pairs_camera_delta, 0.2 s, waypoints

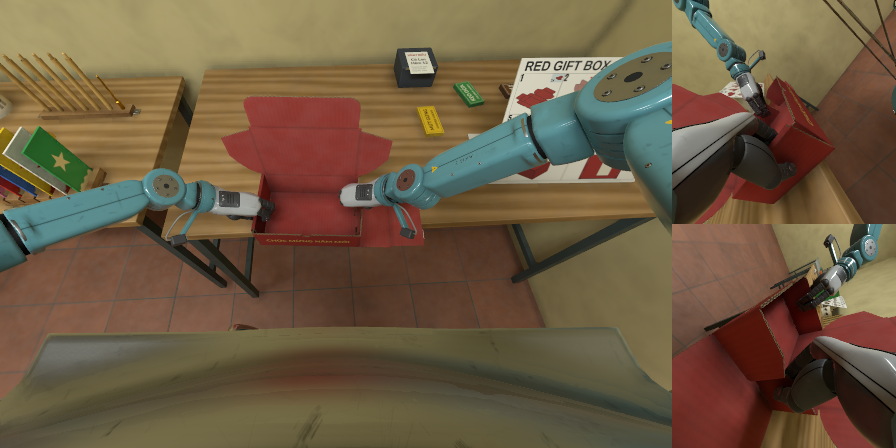R 51 -55 699, 4 3 100, -99 -9 4, 0, tips 11 41 123, 17 53 125, 4 53 124. L -187 -17 675, 13 22 97, -98 14 10, 4, tips 14 -40 123, 20 -58 123, 4 -60 124. Base. Head -1 62. Camera 633, 0 -47 -88

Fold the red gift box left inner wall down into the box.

R: position x=+1 y=+2 z=+5 rotation rx=-0.3 ry=+0.1 rz=-0.1 thumb thumb_x=+11 thumb_y=+29 thumb_z=-15 index index_x=+2 index_y=-16 index_z=-7 middle middle_x=+1 middle_y=-13 middle_z=-8 | L: position x=+1 y=+4 z=+6 rotation rx=-1.5 ry=-9.6 rz=+2.2 grip=-4 thumb thumb_x=+5 thumb_y=-25 thumb_z=-13 index index_x=+0 index_y=+12 index_z=-5 middle middle_x=+0 middle_y=+9 middle_z=-3 | base forward=+0 left=+0 turn_left=+0.0 | head pan=+0.1 tilt=-0.1
